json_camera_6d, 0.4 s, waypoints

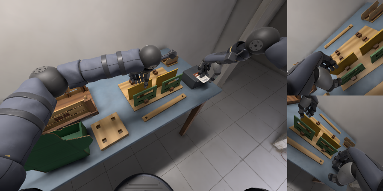R 279 -81 565, 5 67 74, -55 -60 58, 28, tips 15 25 125, 21 68 125, 4 68 125, -12 69 122, -27 71 110. L -2 -61 617, 4 68 73, 43 64 -63, 28, tips 15 -25 124, 21 -68 126, 4 -68 125, -12 -69 122, -28 -71 109. Base. Head 0 52. Camera 608, 0 -62 -78
{"right": {"position": [0.279, -0.081, 0.565], "rotation": [-0.832, 0.435, -0.345, -0.553, -0.596, 0.582], "gripper": 0.028, "thumb": [0.015, 0.025, 0.125], "index": [0.021, 0.068, 0.125], "middle": [0.004, 0.068, 0.125], "ring": [-0.012, 0.069, 0.122], "little": [-0.027, 0.071, 0.110]}, "left": {"position": [-0.002, -0.061, 0.617], "rotation": [0.900, -0.342, 0.269, 0.433, 0.643, -0.631], "gripper": 0.028, "thumb": [0.015, -0.025, 0.124], "index": [0.021, -0.068, 0.126], "middle": [0.004, -0.068, 0.125], "ring": [-0.012, -0.069, 0.122], "little": [-0.028, -0.071, 0.109]}, "base": [0.000, 0.000, 0.000], "head": [-0.001, 0.901]}

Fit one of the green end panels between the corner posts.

{"right": {"position": [0.278, -0.082, 0.565], "rotation": [-0.832, 0.435, -0.345, -0.553, -0.596, 0.582], "gripper": 0.027, "thumb": [0.015, 0.025, 0.125], "index": [0.021, 0.068, 0.125], "middle": [0.005, 0.068, 0.125], "ring": [-0.012, 0.070, 0.122], "little": [-0.027, 0.071, 0.110]}, "left": {"position": [0.009, -0.030, 0.657], "rotation": [0.900, -0.344, 0.267, 0.434, 0.650, -0.624], "gripper": 0.028, "thumb": [0.015, -0.025, 0.124], "index": [0.021, -0.068, 0.126], "middle": [0.004, -0.068, 0.125], "ring": [-0.012, -0.069, 0.122], "little": [-0.028, -0.071, 0.109]}, "base": [0.000, 0.000, 0.000], "head": [0.001, 0.901]}
